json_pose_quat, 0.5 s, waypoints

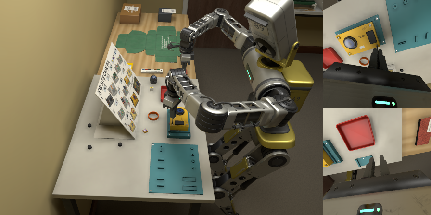R 360 -271 123, 0 0 -100, 0 -100 0, 16. L 418 69 117, 0 0 -100, 52 86 0, 2. Base. Camera 476 947 942, 0 -75 -67, -100 -3 4
{"right": {"position": [0.360, -0.271, 0.123], "rotation": [0.002, -1.000, -0.002, 0.000], "gripper": 0.016}, "left": {"position": [0.418, 0.069, 0.117], "rotation": [0.001, 0.269, 0.963, -0.001], "gripper": 0.002}, "base": [0.000, 0.000, 0.000]}

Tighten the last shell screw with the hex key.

{"left": {"position": [0.417, 0.070, 0.123], "rotation": [0.002, -0.297, 0.955, 0.000], "gripper": 0.000}}
